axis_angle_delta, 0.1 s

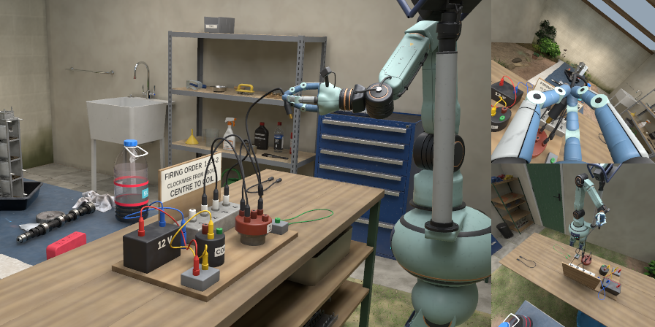R 355 328 1324, 99 14 -3, 14 -99 3, 0, tips 0 -13 148, 4 1 148, -5 1 149. Base. Camera -282 1692 1491, 48 -85 -24, -87 -50 3

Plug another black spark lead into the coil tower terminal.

position: -0.1 1.2 -0.1; rotation: -0.58 -0.35 0.74 2.2; gripper: 5.8; thumb: 0.0 3.6 -2.7; index: -4.2 -2.3 -4.8; middle: 4.3 -2.3 -4.9
base: 0.0 0.0 0.0
